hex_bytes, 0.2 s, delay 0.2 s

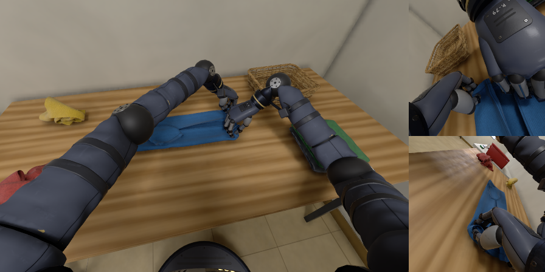R 122 481 421, -5 100 -1, -98 -5 -17, 0, tips 18 49 118, 24 61 125, 4 59 124, -13 58 122, -27 59 109. L 96 483 547, -3 100 -1, -93 -3 -37, 0, tips 17 -48 118, 21 -62 125, 4 -60 124, -12 -58 122, -28 -60 109. Base. Head 0 50. Camera 498, 0 76 64, 100 0 0

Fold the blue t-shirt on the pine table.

8097FF806800800800FFF8028187F47FD7ED7F57FD7F47FC8008008007FF7F08007FF8007FC800800800FFF8007F47FC80380D7FB80080080080080E800800800800800800800800800
